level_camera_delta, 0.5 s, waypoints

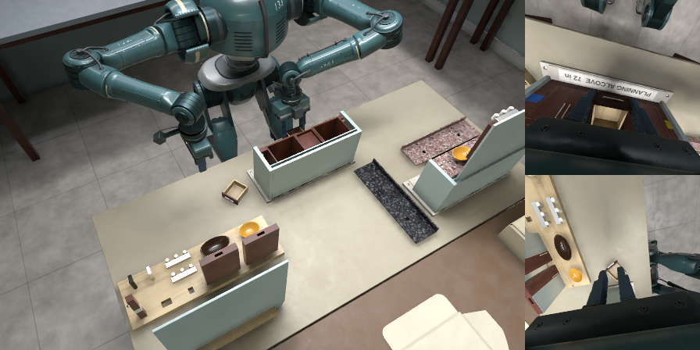R -170 829 644, 0 100 0, -48 0 88, 18. L 103 935 865, 10 98 -18, 87 0 49, 60. Base. Camera 1039, 0 81 59, 100 0 0

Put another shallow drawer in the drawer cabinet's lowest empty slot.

R500500500501500500500 L507499487500500500494 B500500500
